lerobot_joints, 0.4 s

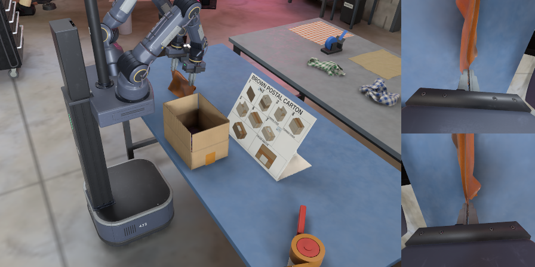R joints -11 47 6 106 -28 48 -52, 394 -91 114, -19 0 -98, 98 4 -19, 2. L joints -34 49 -27 109 5 42 -77, 386 104 113, -19 0 -98, -98 -4 19, 3. Torso joints 590. Base. Camera -367 -1591 1083, 38 69 -61, 88 -47 1
{"right_j1.pos": -10.8, "right_j2.pos": 46.7, "right_j3.pos": 5.9, "right_j4.pos": 106.3, "right_j5.pos": -28.2, "right_j6.pos": 47.6, "right_j7.pos": -52.0, "right_grip.pos": 2, "left_j1.pos": -34.3, "left_j2.pos": 48.5, "left_j3.pos": -26.8, "left_j4.pos": 109.0, "left_j5.pos": 5.0, "left_j6.pos": 41.6, "left_j7.pos": -77.2, "left_grip.pos": 2, "t1.pos": 590.2, "forward.pos": 0.0, "left.pos": 0.0, "turn_left.pos": 0.0}

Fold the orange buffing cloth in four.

{"right_j1.pos": -8.4, "right_j2.pos": 52.7, "right_j3.pos": 6.8, "right_j4.pos": 96.5, "right_j5.pos": -26.3, "right_j6.pos": 54.6, "right_j7.pos": -56.3, "right_grip.pos": 3, "left_j1.pos": -30.1, "left_j2.pos": 54.1, "left_j3.pos": -26.3, "left_j4.pos": 99.4, "left_j5.pos": 7.0, "left_j6.pos": 49.2, "left_j7.pos": -80.4, "left_grip.pos": 4, "t1.pos": 589.3, "forward.pos": 0.0, "left.pos": -0.1, "turn_left.pos": 0.0}
